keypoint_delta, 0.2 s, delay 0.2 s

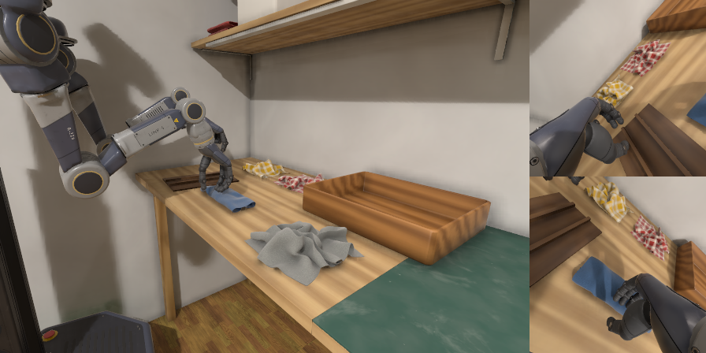R -163 262 833, -21 97 -14, 79 25 56, 30, tips 15 25 124, 21 69 125, 4 70 125, -13 70 122, -27 72 109. L -195 202 1095, 1 100 0, -94 1 -34, 30, tips 15 -24 124, 24 -69 126, 7 -69 125, -10 -40 66, -22 -39 59. Base. Camera 1070, 0 27 96, 100 -1 0

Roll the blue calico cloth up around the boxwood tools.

R501510501493496493499501498t500500500i500500500m500500500r500500500l500500500 L500500500496500499504500502t500500500i500500500m500500500r500500500l500500499
